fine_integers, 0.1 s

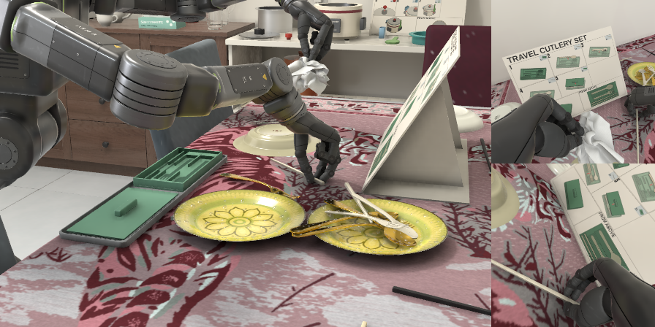R 576 -91 765, 3 -7 -100, 91 41 0, 7, tips 14 35 124, 24 56 125, 6 59 126, -10 43 56, -22 42 51. L 579 154 954, -13 -41 -90, -95 30 0, 0, tips 15 -41 125, 24 -50 126, 3 -46 125, -10 -43 56, -22 -42 51. Base. Camera 479 -1302 1197, -3 95 -32, 100 3 -1
57589,-9132,76486,16682,25920,-612,709,1394,3540,12424,2394,5608,12484,621,5892,12575,-1011,4322,5590,-2180,4154,5101,57915,15375,95383,16334,-22288,3720,0,1489,-4130,12490,2444,-5028,12573,303,-4631,12529,-1040,-4260,5613,-2192,-4203,5092,0,0,0

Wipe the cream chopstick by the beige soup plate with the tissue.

57583,-9158,76400,16683,25915,-624,2231,1501,2703,12421,2401,6693,12533,624,6348,12479,-1009,4052,6161,-2132,3954,5465,57914,15366,95394,16336,-22293,3717,0,1724,-6029,11750,2118,-4121,12222,481,-3919,12100,-1011,-4216,5616,-2140,-4170,5036,-1,-9,1
